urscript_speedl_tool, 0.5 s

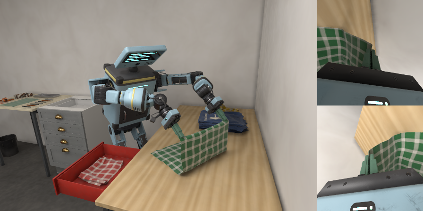R 87 417 865, 45 67 -60, -40 75 53, 2. L 358 417 1067, 45 66 -60, 40 -75 -53, 2. Base. Camera 1448, -1 29 96, 100 5 0

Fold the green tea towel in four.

speedl(in_tool([-0.003, 0.072, -0.070, -0.20, 0.01, 0.00]), a=5) # right
rq_move(252) # right
speedl(in_tool([-0.002, -0.071, -0.071, 0.19, 0.00, 0.00]), a=5) # left
rq_move(255) # left
set_base([0.000, 0.000, 0.000])
